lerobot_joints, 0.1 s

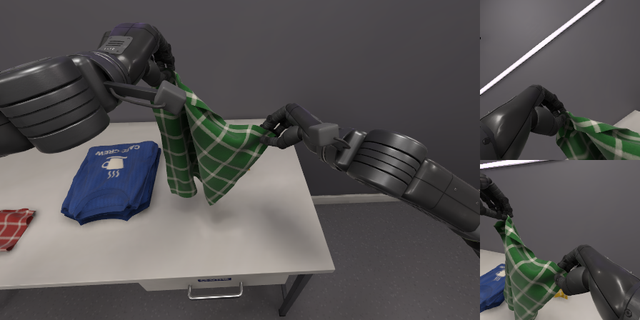R joints 50 49 -42 140 32 -66 84, 424 -72 1198, 35 64 -69, 91 -4 42, 0, tips 15 44 122, 21 55 125, 4 55 124, -13 51 122, -28 53 109. L joints 96 48 -71 135 28 -82 76, 471 108 1318, 71 -12 -69, -68 12 -72, 0, tips 16 -43 122, 21 -56 125, 4 -54 124, -13 -51 121, -28 -54 109. Torso joints 390. Base. Head -3 45. Camera 73 -4 1485, 71 -4 -70, -5 -100 0
{"right_j1.pos": 49.8, "right_j2.pos": 48.7, "right_j3.pos": -42.3, "right_j4.pos": 139.9, "right_j5.pos": 32.2, "right_j6.pos": -65.6, "right_j7.pos": 84.4, "right_grip.pos": 0, "right_thumb_x.pos": 15.0, "right_thumb_y.pos": 44.1, "right_thumb_z.pos": 121.9, "right_index_x.pos": 21.2, "right_index_y.pos": 55.2, "right_index_z.pos": 125.3, "right_middle_x.pos": 3.6, "right_middle_y.pos": 54.7, "right_middle_z.pos": 123.8, "right_ring_x.pos": -12.6, "right_ring_y.pos": 51.3, "right_ring_z.pos": 122.1, "right_little_x.pos": -27.6, "right_little_y.pos": 52.8, "right_little_z.pos": 109.2, "left_j1.pos": 95.8, "left_j2.pos": 47.5, "left_j3.pos": -71.3, "left_j4.pos": 134.5, "left_j5.pos": 28.0, "left_j6.pos": -81.9, "left_j7.pos": 75.6, "left_grip.pos": 0, "left_thumb_x.pos": 15.8, "left_thumb_y.pos": -43.4, "left_thumb_z.pos": 121.9, "left_index_x.pos": 21.3, "left_index_y.pos": -56.3, "left_index_z.pos": 124.8, "left_middle_x.pos": 3.8, "left_middle_y.pos": -53.9, "left_middle_z.pos": 123.6, "left_ring_x.pos": -12.8, "left_ring_y.pos": -51.4, "left_ring_z.pos": 121.1, "left_little_x.pos": -28.0, "left_little_y.pos": -53.7, "left_little_z.pos": 109.4, "t1.pos": 390.2, "forward.pos": 0.0, "left.pos": 0.0, "turn_left.pos": 0.0, "pan.pos": -2.9, "tilt.pos": 44.7}

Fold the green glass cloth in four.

{"right_j1.pos": 53.5, "right_j2.pos": 50.8, "right_j3.pos": -43.6, "right_j4.pos": 141.4, "right_j5.pos": 31.8, "right_j6.pos": -67.3, "right_j7.pos": 81.7, "right_grip.pos": 0, "right_thumb_x.pos": 16.3, "right_thumb_y.pos": 53.9, "right_thumb_z.pos": 117.9, "right_index_x.pos": 20.5, "right_index_y.pos": 46.6, "right_index_z.pos": 121.8, "right_middle_x.pos": 3.8, "right_middle_y.pos": 53.1, "right_middle_z.pos": 122.9, "right_ring_x.pos": -12.6, "right_ring_y.pos": 51.2, "right_ring_z.pos": 122.1, "right_little_x.pos": -27.5, "right_little_y.pos": 52.8, "right_little_z.pos": 109.2, "left_j1.pos": 96.4, "left_j2.pos": 50.1, "left_j3.pos": -72.2, "left_j4.pos": 136.3, "left_j5.pos": 29.2, "left_j6.pos": -79.3, "left_j7.pos": 76.0, "left_grip.pos": 0, "left_thumb_x.pos": 16.3, "left_thumb_y.pos": -51.0, "left_thumb_z.pos": 119.0, "left_index_x.pos": 20.7, "left_index_y.pos": -48.6, "left_index_z.pos": 121.8, "left_middle_x.pos": 3.8, "left_middle_y.pos": -53.5, "left_middle_z.pos": 123.4, "left_ring_x.pos": -12.8, "left_ring_y.pos": -51.3, "left_ring_z.pos": 121.1, "left_little_x.pos": -27.9, "left_little_y.pos": -53.7, "left_little_z.pos": 109.4, "t1.pos": 390.1, "forward.pos": 0.0, "left.pos": 0.0, "turn_left.pos": 0.0, "pan.pos": -2.9, "tilt.pos": 44.8}
